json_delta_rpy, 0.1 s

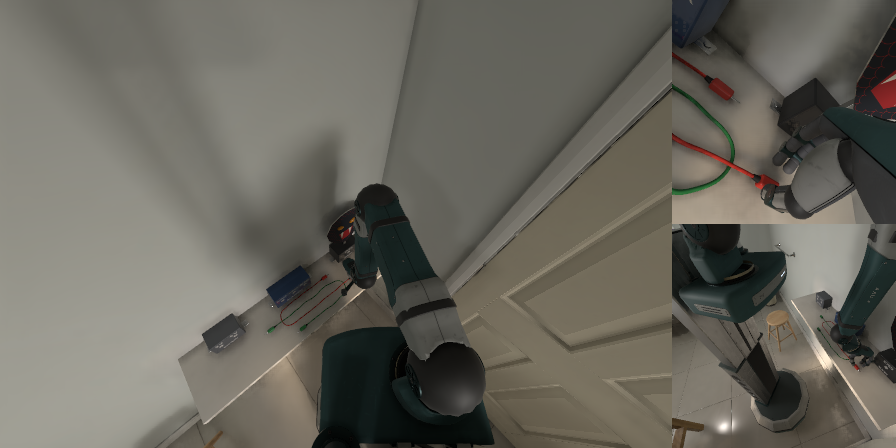R 477 111 31, 6 -13 -99, 91 42 0, 23, tips 15 29 124, 21 67 125, 4 68 125. Base. Camera 14 174 1029, 59 1 -81, 1 -100 0

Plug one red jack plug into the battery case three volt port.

{"arm": {"position": {"x": 0.0, "y": -0.4, "z": -4.7}, "grip": 0.31}}
